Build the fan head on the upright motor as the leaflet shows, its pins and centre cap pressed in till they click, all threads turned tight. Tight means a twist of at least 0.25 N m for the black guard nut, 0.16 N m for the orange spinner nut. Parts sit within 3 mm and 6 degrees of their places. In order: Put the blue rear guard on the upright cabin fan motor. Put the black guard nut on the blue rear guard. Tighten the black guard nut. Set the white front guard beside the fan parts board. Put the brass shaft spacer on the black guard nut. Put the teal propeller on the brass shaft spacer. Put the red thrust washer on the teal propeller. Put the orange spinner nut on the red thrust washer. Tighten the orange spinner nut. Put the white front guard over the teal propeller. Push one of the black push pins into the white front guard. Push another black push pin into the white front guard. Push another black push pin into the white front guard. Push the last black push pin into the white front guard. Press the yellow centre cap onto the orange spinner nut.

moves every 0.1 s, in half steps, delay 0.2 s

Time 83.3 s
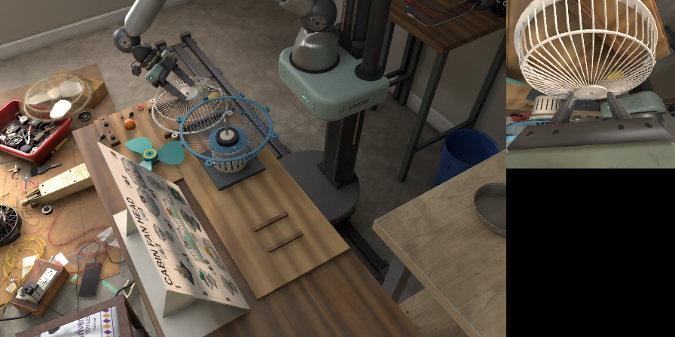C549 R439720523568571481527500596061e463621564

R500484500
R500480500
R500478500
R500478500
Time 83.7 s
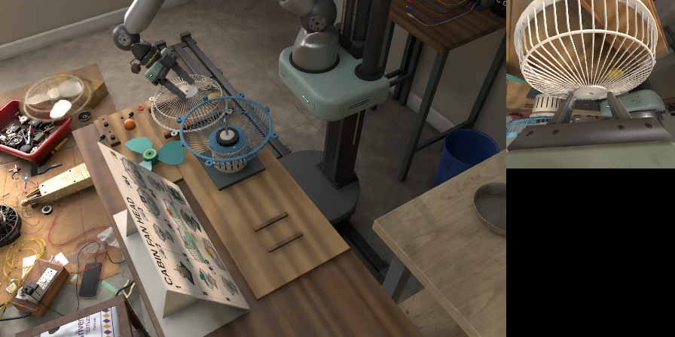C549 R439717523568571481527500596061e464620564

R500482500
R500486500
hold
hold
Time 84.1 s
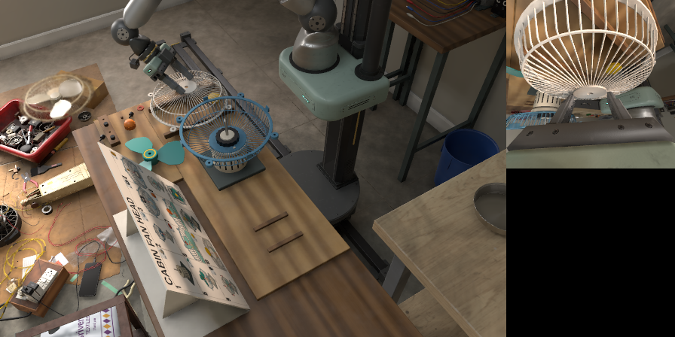C549 R439713523568571481527500596061e466618563

hold
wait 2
R500484500
R500466500
R500450500
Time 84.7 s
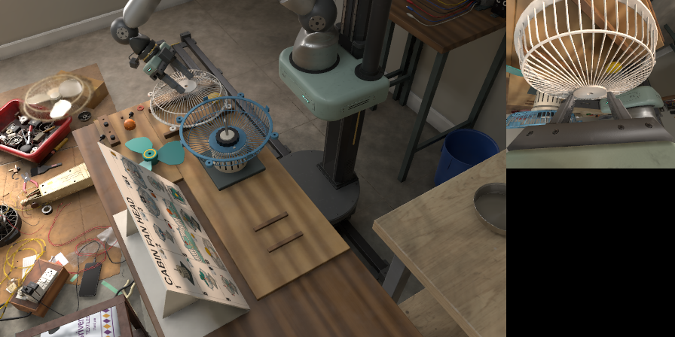C549 R439712523568571481527500596061e467617563

R500442500
R500432500
R500426500
R500424500
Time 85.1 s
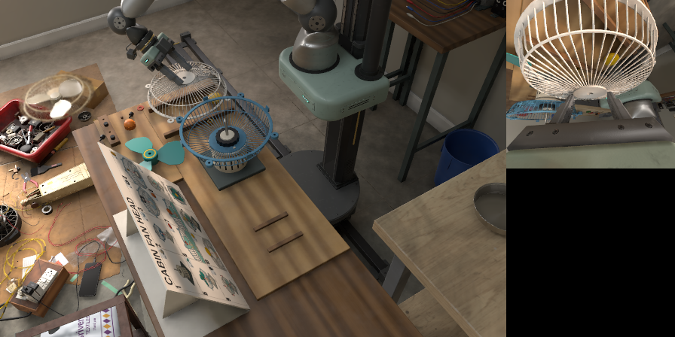C549 R439701523568571481527500596061e472611563

R500424500
R502426497
R506430492
R514438476
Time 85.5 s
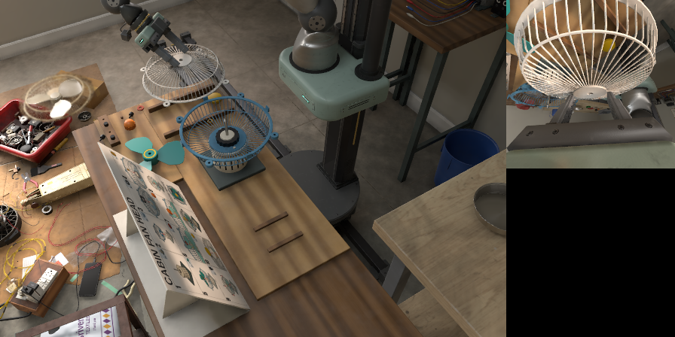C549 R439686523568571481527500596061e476607563

R521448461e523482491
R526454450e522482488
R528456447e523482484
R530456443e524484482
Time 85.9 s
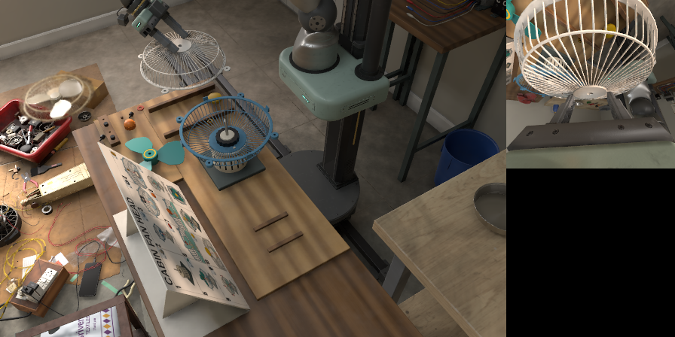C549 R443671517568571481527500596061e483601560

R531456446
R529456445
R529456445
R529462445
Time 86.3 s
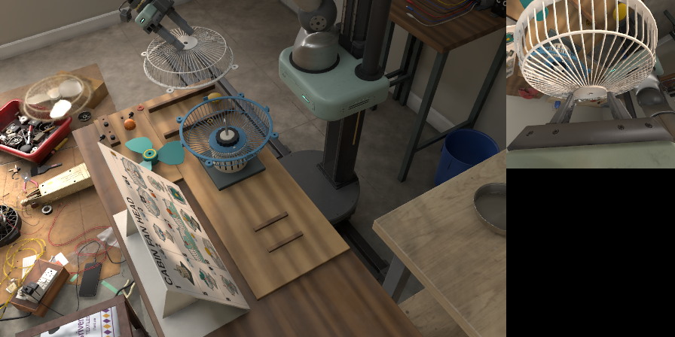C549 R449662505568571481527500596061e488598556

R532468445
R533476440
R535484437
R533494436
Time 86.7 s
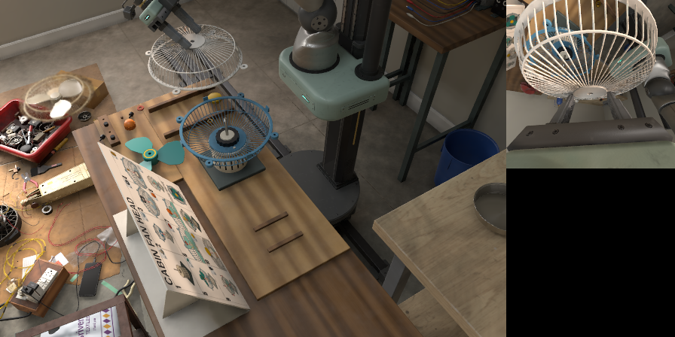C549 R456654492568571481527500596061e491596551

R536498435
R536500435
R536502435
R535502432
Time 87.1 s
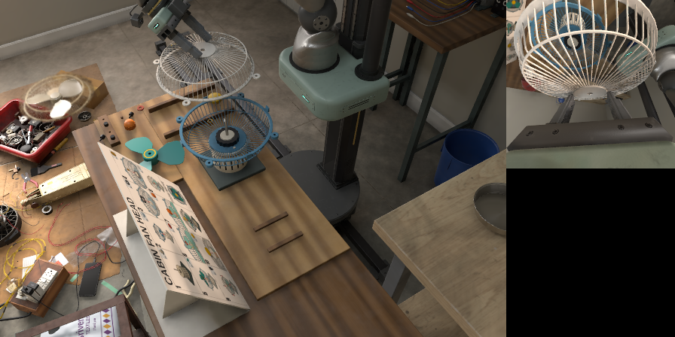C549 R464653478568571481527500596061e492596546

R535500432
R536500435
R536502435e492510476
R536502435
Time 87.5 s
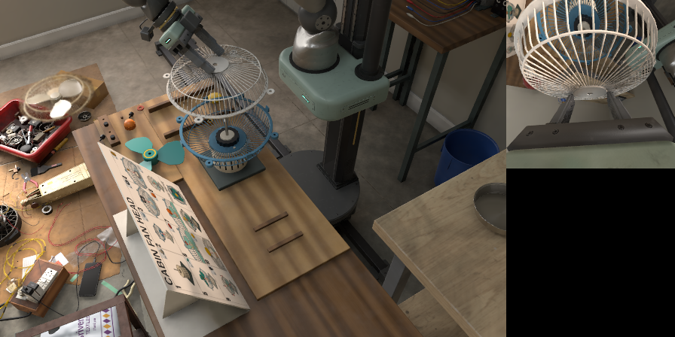C549 R472653463568571481527500596061e492597540

R534500434
R537502433
R536506435
R535510437
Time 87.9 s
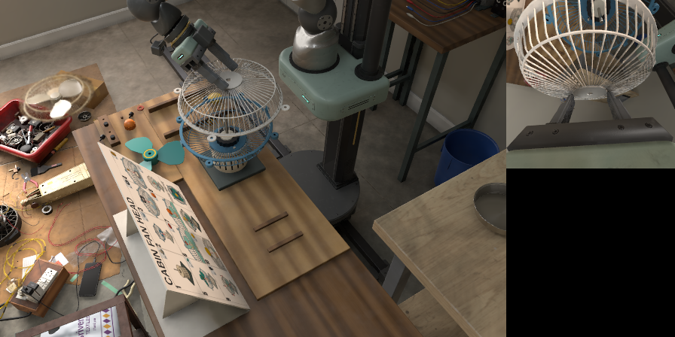C549 R480654449568571481527500596061e491600533

R534514438500500500500
R533520440
R532524442
R530530443
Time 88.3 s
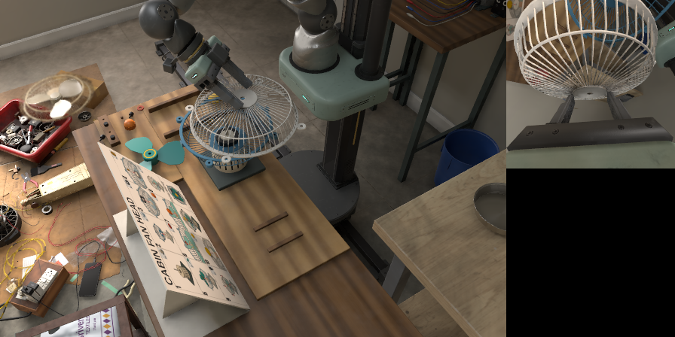C549 R488657435568571481527499596061e490604524

R529536445
R528540447
R530542448
R530544448
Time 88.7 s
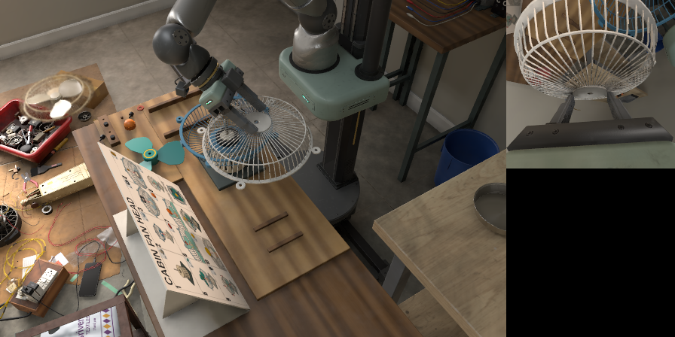C549 R494663424568571481527499596061e489608518

R527546448
R527548453
R524550456
R519554464
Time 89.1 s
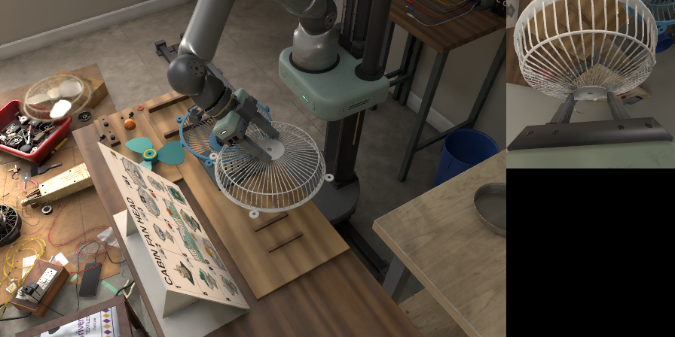C549 R501674411568571481527499596061e489617506

R513560473
R509564482e486532481
R506568492
R499572497
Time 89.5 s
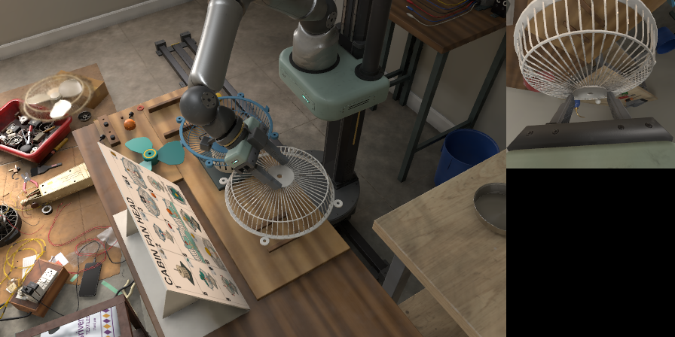C549 R505685405568571481527499596061e489622500

R500574500
R500574500
R499570502
R499566502
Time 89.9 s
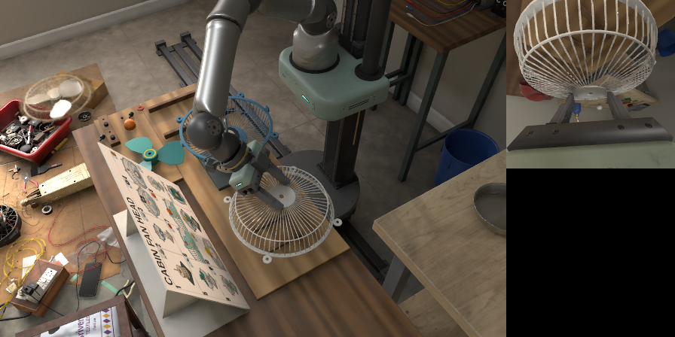C549 R506703403568571481527499596061e485631497

R500558500
R500548500
R500538500
R500528500
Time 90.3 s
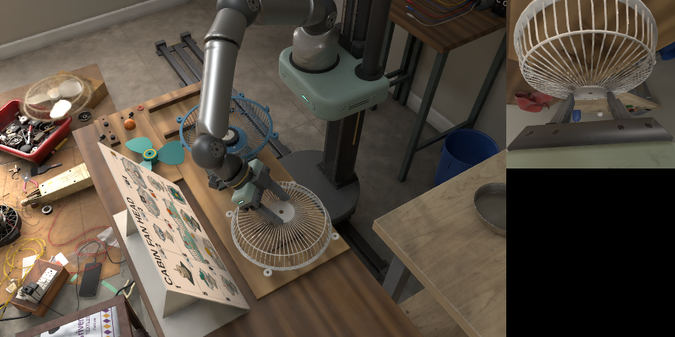C549 R506717403568571481527499596061e483637494

R500522500
R499516502
R499512502
R500508500
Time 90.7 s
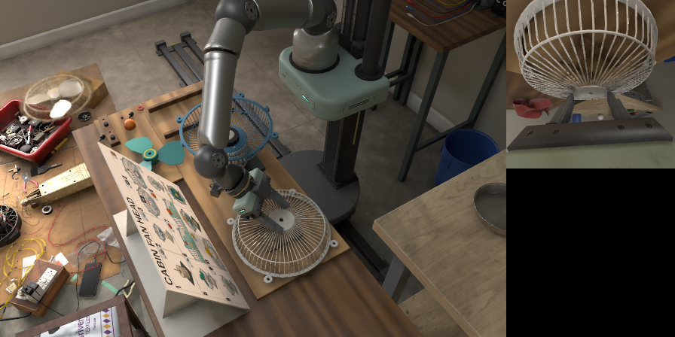C549 R506723403568571481527499596061e482640493

hold
hold
R498504499502500501512
hold
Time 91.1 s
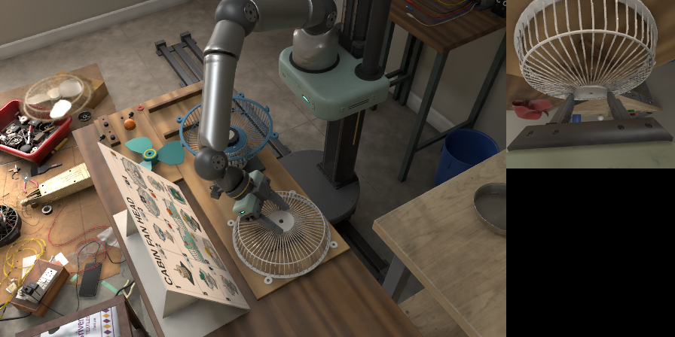C549 R506724403568571481527500596061e482640493

R498502499500500500500
hold
hold
hold
hold
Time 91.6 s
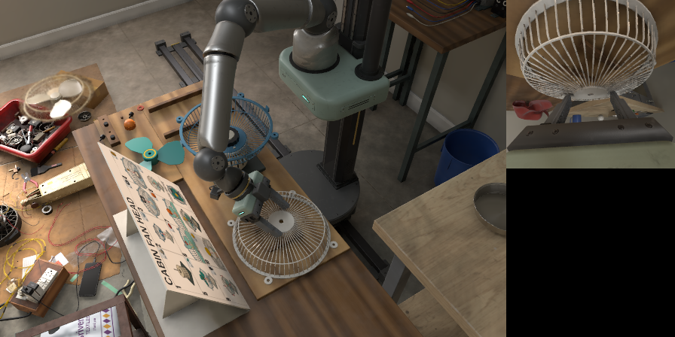C549 R506724403568571481527499596073e482640493

R493494503
R488488504
R488486504
R492490502
R494494501
hold
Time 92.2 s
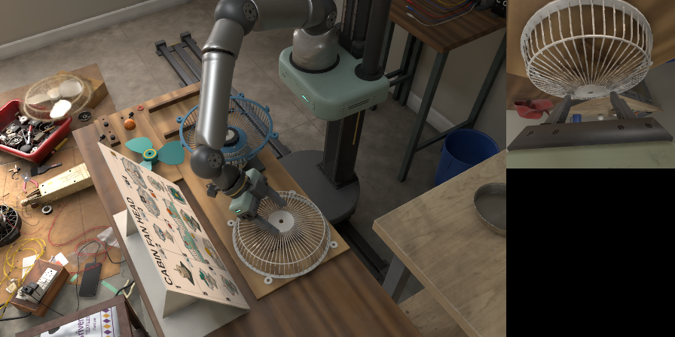C549 R503722404568571481527499596073e481639494

hold
hold
R486486503500500500460
R470468509500500500460
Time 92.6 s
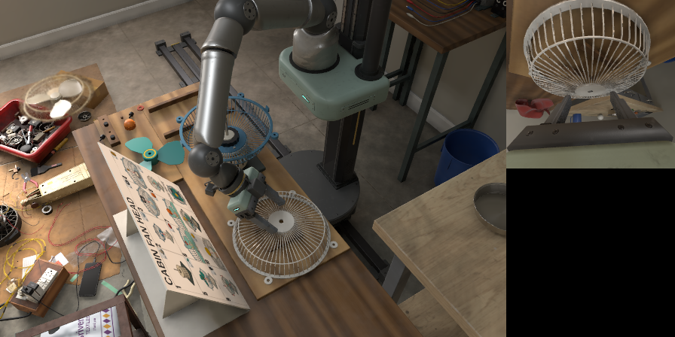C549 R503722404568571481527500596073e481639494

R452450514500500500464
R443440517
R434432523
R433432532
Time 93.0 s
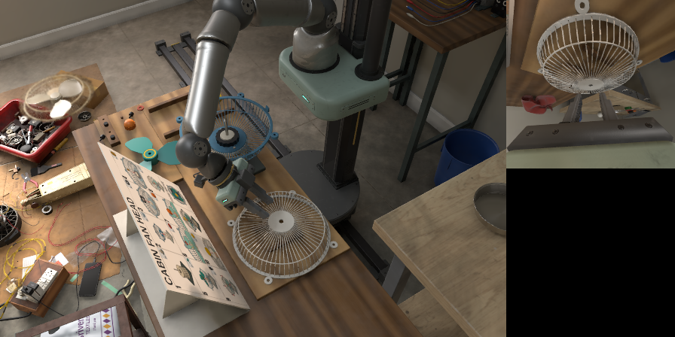C549 R493712407568571481527500596033e480636497

R440444551
R448456571
R452462583e482456567
R455466585497498501500e483458568
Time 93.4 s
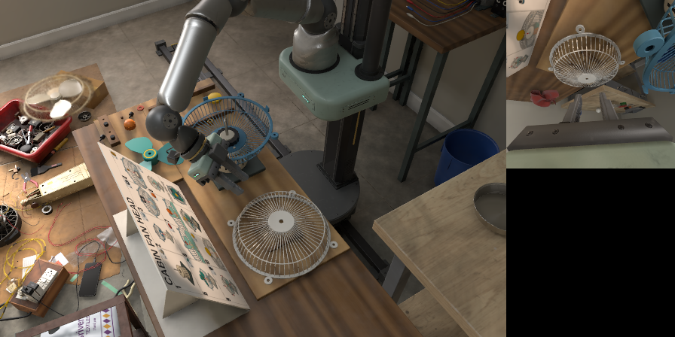C549 R480699418568571481528500596033e477629506

R459472583491492506500e489460563
R465476578486484510500
R470484571480474516500
R475492567474466521500
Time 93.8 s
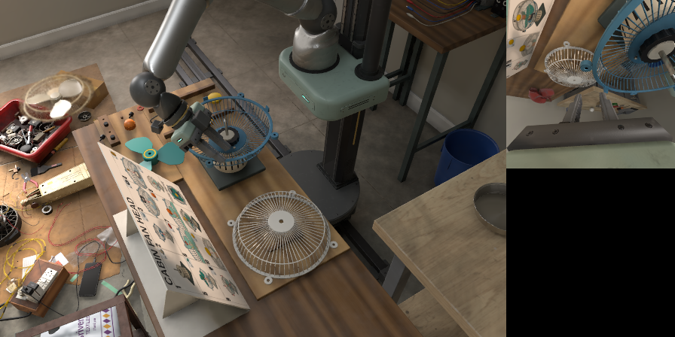C549 R471693436566572480522507597033e474619521

R481496562467458528500
R483500558463450531500
R485504555462444532500
R486506553463442533500
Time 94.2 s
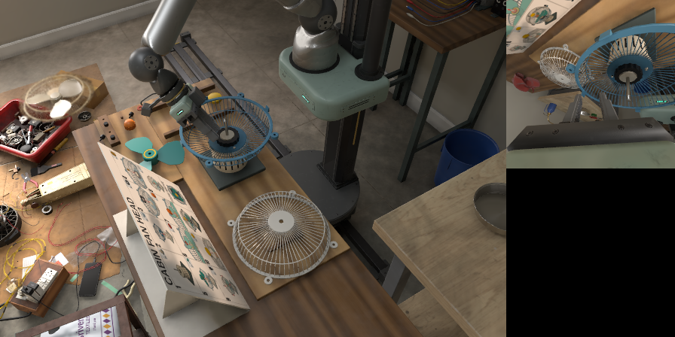C549 R466692449557580481487532594033e476612533

R488504554465442534500
R487504556468440534500
R487504556472438534500e518476553
R485504555472436534500e519478551
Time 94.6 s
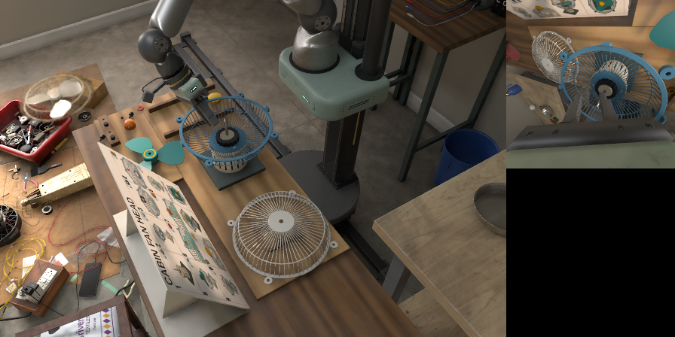C549 R463693462544588480441545567033e480605544

R485504555475434534500e523478549
R487502556478434533500
R488502554481434533500
R485504555482434534500
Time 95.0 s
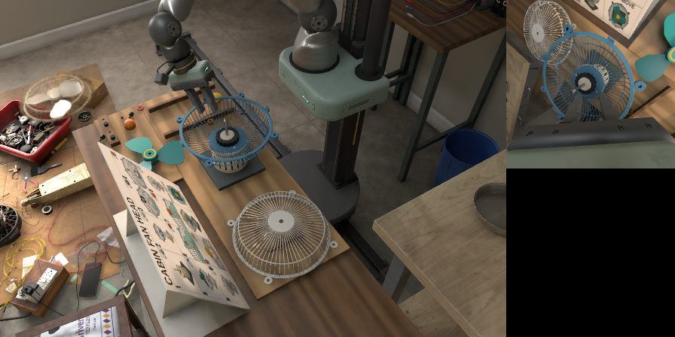C549 R460694474530593481408534520033e485600555

R485506555486436532500
R487508559490440529500
R488518564493450524500
R488528572495462518500
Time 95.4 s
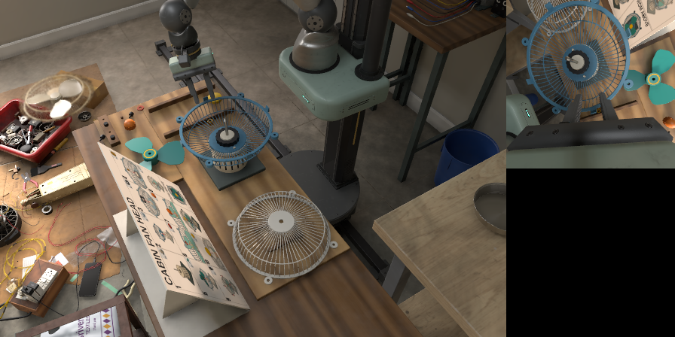C549 R456695486516597481405510471033e491596564

R487540578497476512500e508500546
R489548582498488506500e499506545
R491558575e492512538
R494566563e481518528
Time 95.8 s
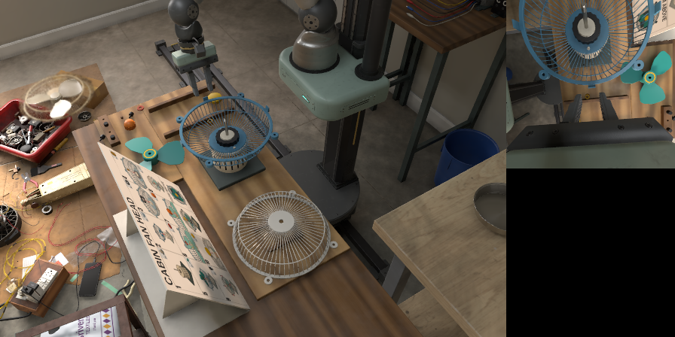C549 R454702500510598481412500453033e494596572

R501578532e463526509
R507586504e448532487
R507582490502500501500e448532477
R508568488
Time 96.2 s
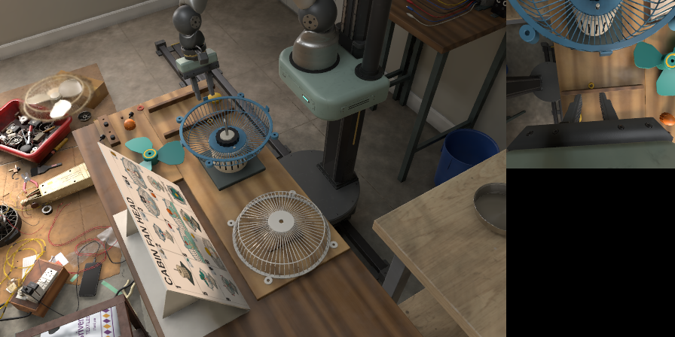C549 R453720511510598481412500452033e486602577

R504548491
R502530494
R502514497
R501504498
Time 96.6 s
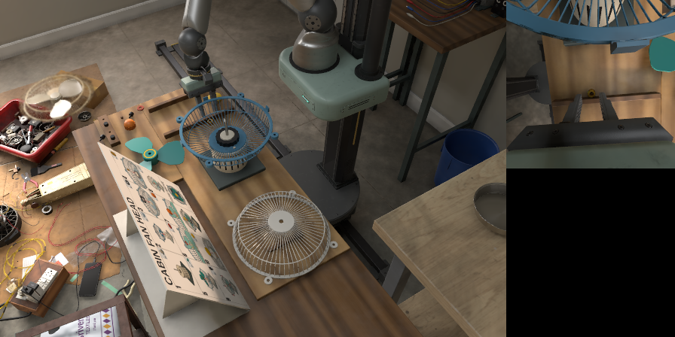C549 R455731509510598481412500452033e478607572

hold
hold
hold
R498512499
R498526496501500498500
